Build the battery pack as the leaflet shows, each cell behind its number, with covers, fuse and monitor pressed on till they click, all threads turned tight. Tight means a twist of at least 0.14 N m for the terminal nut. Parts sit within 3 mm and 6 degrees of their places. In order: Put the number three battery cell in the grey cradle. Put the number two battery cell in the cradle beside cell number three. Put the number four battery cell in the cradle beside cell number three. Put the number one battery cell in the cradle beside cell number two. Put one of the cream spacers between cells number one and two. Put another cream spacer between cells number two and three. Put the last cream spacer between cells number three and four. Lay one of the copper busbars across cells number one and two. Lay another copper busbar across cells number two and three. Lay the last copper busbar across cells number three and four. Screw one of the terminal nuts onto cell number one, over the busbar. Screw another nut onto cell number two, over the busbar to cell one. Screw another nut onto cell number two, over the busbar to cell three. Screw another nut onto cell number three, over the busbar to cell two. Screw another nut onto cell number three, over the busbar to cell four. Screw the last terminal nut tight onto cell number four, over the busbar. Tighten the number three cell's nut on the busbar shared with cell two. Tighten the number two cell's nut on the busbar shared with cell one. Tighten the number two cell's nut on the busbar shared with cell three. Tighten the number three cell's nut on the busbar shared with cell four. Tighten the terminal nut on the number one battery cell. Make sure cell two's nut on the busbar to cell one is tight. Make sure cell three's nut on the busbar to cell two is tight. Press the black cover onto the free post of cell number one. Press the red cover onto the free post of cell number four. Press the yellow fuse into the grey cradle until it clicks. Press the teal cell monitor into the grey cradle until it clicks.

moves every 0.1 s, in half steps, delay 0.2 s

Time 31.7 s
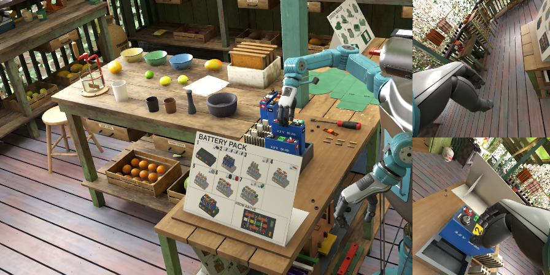C531 R550745670497600492445492417030t516523624i522568626m504568625e622712734 L567711484500600500599500512043t515482625i521424626m505424626e657689470

hold
R501492498500500500500
R501492498
hold
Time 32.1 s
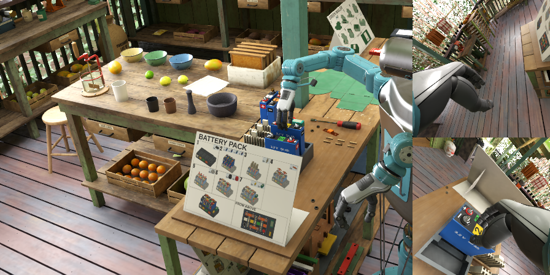C531 R549746668500600497444497417030t516523624i522568626m504568625e617712733 L567711484500600500599500512043t515482625i521424626m505424626e657689470

R502500501
R504512502496500503500
R505520503
R505522503496500503500
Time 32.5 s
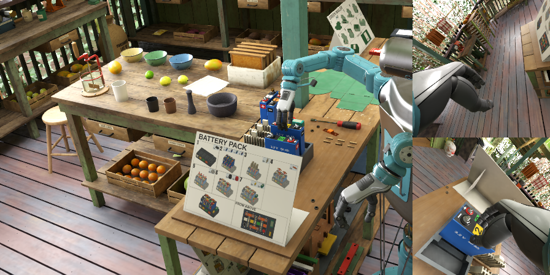C531 R549747668500600497444497417030t516523624i522568626m504568625e617712733 L567711484500600500599500512043t515482625i521424626m505424626e657689470

R504518502496500503500
R502514501
R502506501
hold
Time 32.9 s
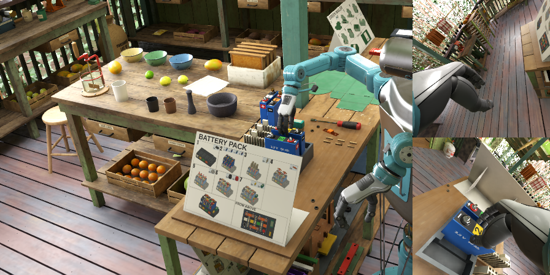C531 R550753668498600494445494417030t516523624i522568626m504568625e620713734 L567711484500600500599500512043t515482625i521424626m505424626e657689470

hold
R500502500t501514497i499491498m500495499
Rt501500500i500499500m500499500
Rt500499500i500501500m500501500
R502500501t500499500i500501500m500502500
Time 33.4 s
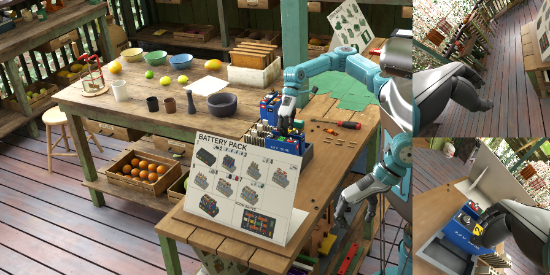C531 R550754668497600494445493417031t516522624i522568626m504569626e620713734 L567711484500600500599500512043t515482625i521424626m505424626e657689470

Rt500499500i500502500m500502500
Rt500497500i500502500m500502500
Rt500496500i500506499m500506499
Ri499506499
Rt499499500i499504499m500505499
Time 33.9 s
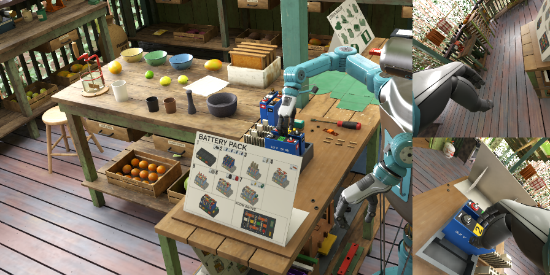C531 R550753668498600494445494417038t516519625i522572626m504573626e620713734 L567711484500600500599500512043t515482625i521424626m505424626e657689470

Ri499500500m500504500
hold
Rt500501500m500503501
R498490499i500499500
R498470499
R488454512501508498500m500500501
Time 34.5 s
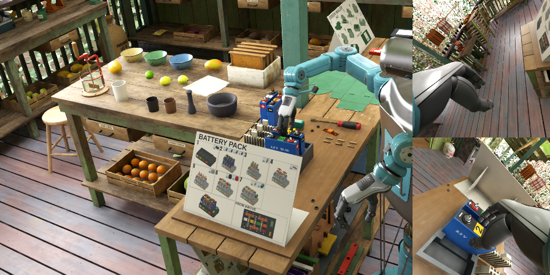C531 R550753669498600494445493417044t515518625i521576625m504576624e620713734 L567711484500600500599500512043t515482625i521424626m505424626e657689470

R467450531501524498500m500497500
R442460554501540498500
R424478572503554499500
R422494584503562499500
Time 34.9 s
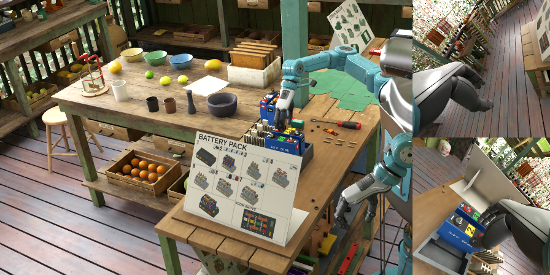C531 R547746671498600494439494421043t515518625i521575625m504578626e619712734 L567711484500600500599500512043t515482625i521424626m505424626e657689470

R431500591503566499500
R447502594503566499500
R463502598503568499500
R482502600503568499500
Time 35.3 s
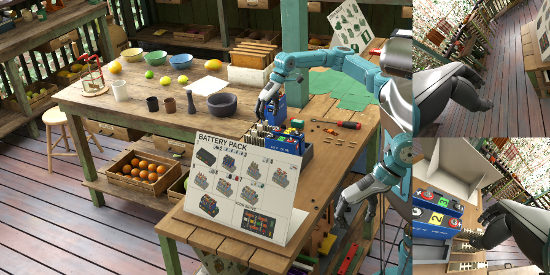C531 R532743688498600496412496453043t515518625i521575625m504576625e616712733 L567711484500600500599500512043t515482625i521424626m505424626e657689470

R498502604503566499500
R516502606503566499500
R535502609501566498500
R546506605501564498500
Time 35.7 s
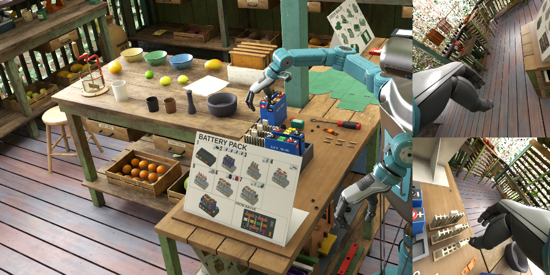C531 R527743708498600498400498498042t515518625i521575625m504576625e619712734 L567711484500600500599500512043t515482625i521424626m505424626e657689470

R550512598502558496500
R543524575502544496500
R526534546501528498500
R512532521500514500500
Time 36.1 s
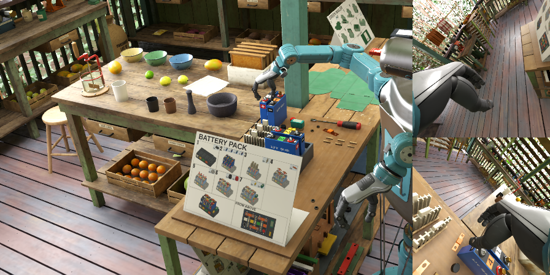C531 R535744730499600499409499542042t515518625i521575625m504576625e628711736 L567711484500600500599500512043t515482625i521424626m505424626e657689470

R504516506
R502504501
hold
hold
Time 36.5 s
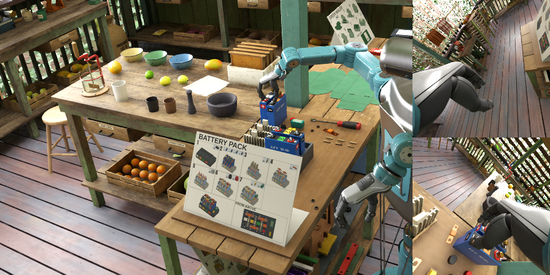C531 R539750736499600499416500554042t515518625i521575625m504576625e632711736 L567711484500600500599500512043t515482625i521424626m505424626e657689470

hold
hold
R500502500
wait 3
R499516502501500498500t500499500i500501500m500501500
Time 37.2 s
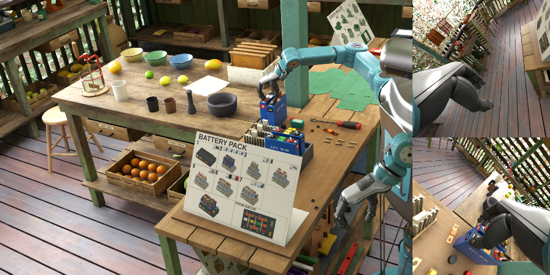C531 R539750736499600500416500554042t515518625i521575625m504576625e632711736 L567711484500600500599500512043t515482625i521424626m505424626e657689470

R499532502
R499538502
R502532501t500499500i500501500
R502528501
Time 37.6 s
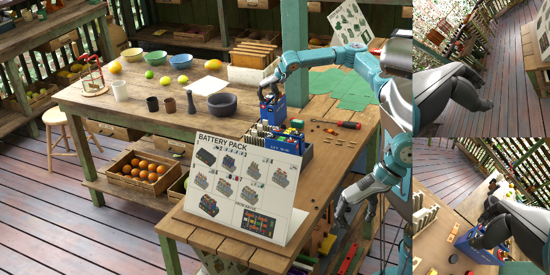C531 R539754737500600500416500554044t515518625i521576625m504577625e631711736 L567711484500600500599500512043t515482625i521424626m505424626e657689470

R501524498502500501500
R506514496504500504500
R511504492506500510500
R515498492507500512500
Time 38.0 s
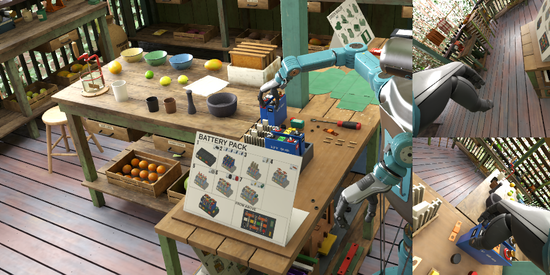C531 R539760737500600501416499554045t515517625i521577625m504577625e632712736 L567711484500600500599500512043t515482625i521424626m505424626e657689470

R516498490507500512500
hold
hold
R501500498500500500500
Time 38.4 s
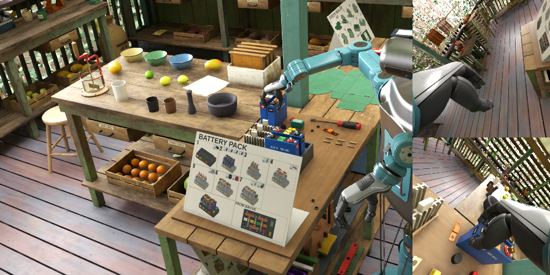C531 R542760735492599506416490554046t515517625i521577625m504578626e637711737 L567711484500600500599500512043t515482625i521424626m505424626e657689470

Rm500498499
Rm500497499
R505500507
R514500521
R520500532
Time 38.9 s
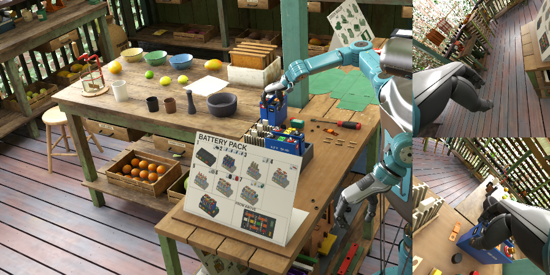C531 R542760735491599506416489554045t515517625i521577625m504578625e638710737 L567711484500600500599500512043t515482625i521424626m505424626e657689470

R522500536m500498500
R524500537
R525500535
R523498534
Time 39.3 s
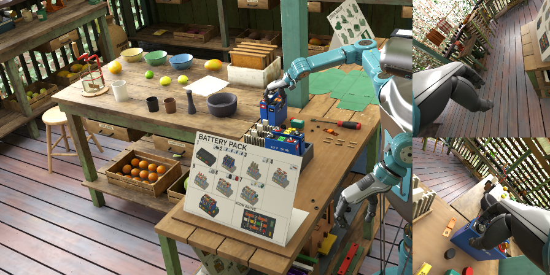C531 R546760741491599506416489554045t515517625i521577625m504577625e642709737 L567711484500600500599500512043t515482625i521424626m505424626e657689470

R522498533
R516500526
hold
hold
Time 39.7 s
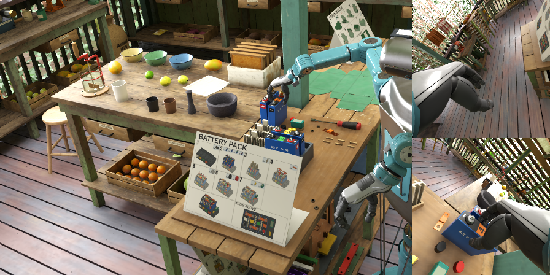C531 R550760748491599506416489554045t515517625i521577625m504577625e648708737 L567711484500600500599500512043t515482625i521424626m505424626e657689470

hold
Rt500506500i500495500m500499500
Rt500512500i500489500m500500501
Rt500505500i500497500m500499500
Rt501506498i500497499m500497499
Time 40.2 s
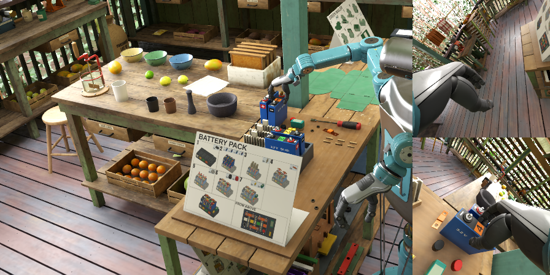C531 R551760749491599506416489554041t515520625i521575625m504576625e649708737 L567711484500600500599500512043t515482625i521424626m505424626e657689470

R500500500t502518495i499489497m500492498
Rt503530489i499479494m500489497
Rt503529489i499478494m500490497
Rt503532487i499475492m501486496
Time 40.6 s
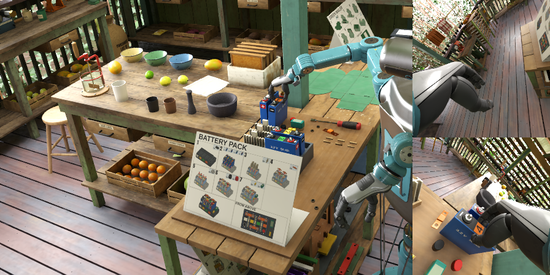C531 R551760749491599506416490554031t515527624i521573625m504573625e649708737 L567711484500600500599500512043t515482625i521424626m505424626e657689470

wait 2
Ri500475492
R500496500
R500480500
R501458498
R500428496501498503500e504506500
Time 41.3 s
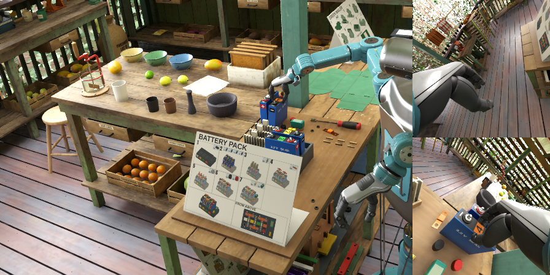C531 R551760749492599506416490554030t515527624i521572625m505572625e649708737 L567711484500600500599500512043t515482625i521424626m505424626e657689470

R499400488501496503500
R496388476500490500500
R492388462498484499500i499477493m500488496
R490398444496476498500
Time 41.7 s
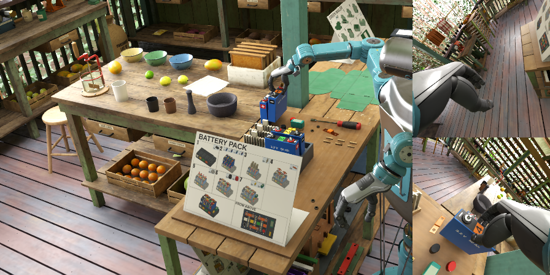C531 R551746748491599506415490552030t515527624i521571625m505572625e649708737 L567711484500600500599500512043t515482625i521424626m505424626e657689470

R486404428496470498500
R485418414497464496500
R483430404497460496500t503531488i500478493
R482446397497456496500
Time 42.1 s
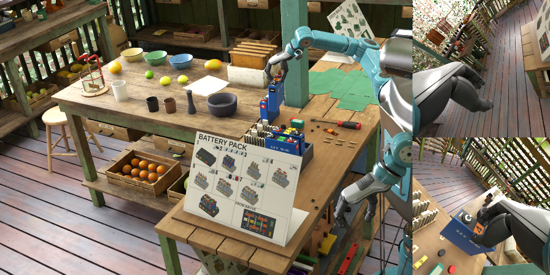C531 R548726736493600502407492536030t515527624i520571625m504572625e642708737 L567711484500600500599500512043t515482625i521424626m505424626e657689470

R481454395498456495500
R481458395498454495500
R480460392498454495500
R480460392498454495500t503530488i499479493
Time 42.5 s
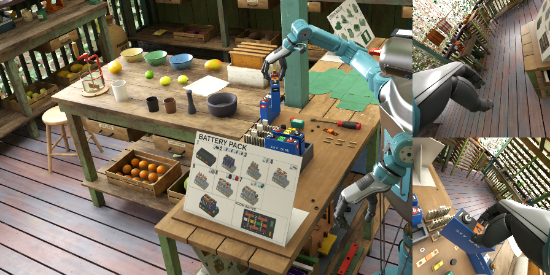C531 R545717714496600499400496506030t515527624i521571625m504572625e629709736 L567711484500600500599500512043t515482625i521424626m505424626e657689470

R481460390498454495500m500489496e411488467
R481460390499454493500e418482464
R482460393499454493500
R480462392501454494500
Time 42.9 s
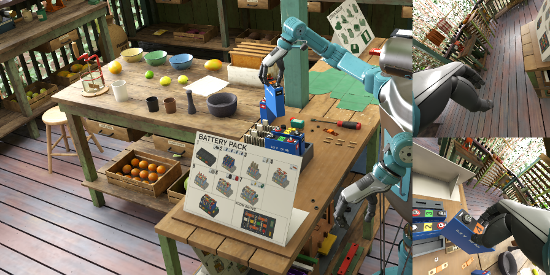C531 R541710692501600498404501473030t515527624i520571625m504572625e612708731 L567711484500600500599500512043t515482625i521424626m505424626e657689470

R481464390500454496500
R482476388501454494500
R482492388503454495500
R482520397503456495500
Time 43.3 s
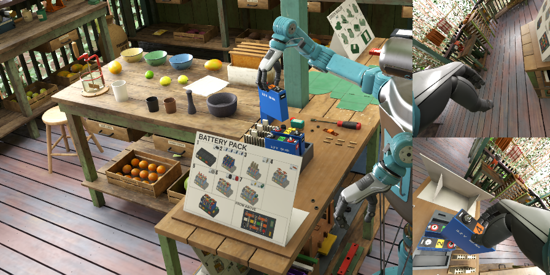C531 R537704670506600499418505443030t515527624i520571625m504572625e594704720 L567711484500600500599500512043t515482625i521424626m505424626e657689470

R485546408502462496500
R490574430502470496500e477534475
R494592450501478498500e492544494
R495600471501488498500e505550509
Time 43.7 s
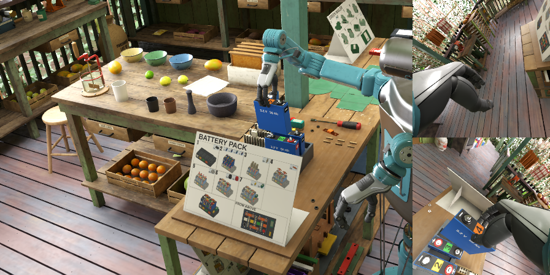C531 R533711649510599504439509422030t515527624i520571625m504572625e582704707 L567711484500600500599500512043t515482625i521424626m505424626e657689470

R496598485500494500500e509550513
R501580494e513540515
R504554497500498500500e512526512
R503522499e507512508
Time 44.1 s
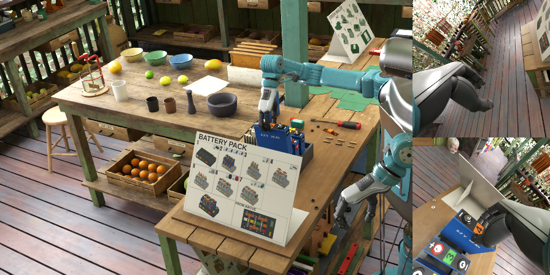C531 R532733644510599505446510417030t515527624i520571625m504572625e582714707 L567711484500600500599500512043t515482625i521424626m505424626e657689470

R500502500e503502504
hold
hold
hold
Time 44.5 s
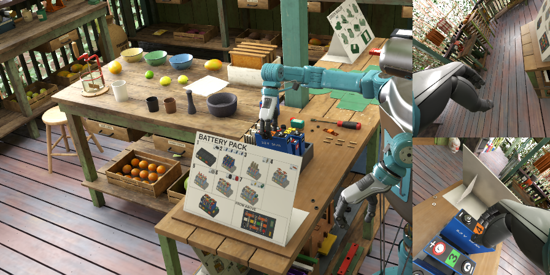C531 R532738644510599505446510416030t515527624i520571625m504572625e583718709 L567711484500600500599500512043t515482625i521424626m505424626e657690470

hold
hold
hold
hold
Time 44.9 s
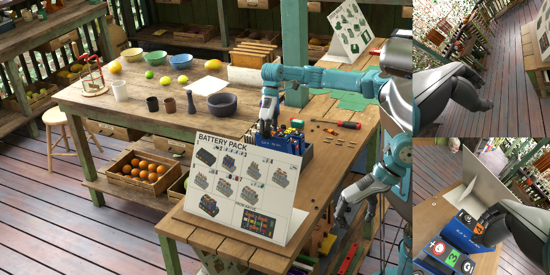C531 R532738644510599505446510416030t515527624i520571625m504572625e583718709 L567711484500600500599500512043t515482625i521424626m505424626e657689470

R503502499502500496500
R503510499503500495500
R503514499
R500508500
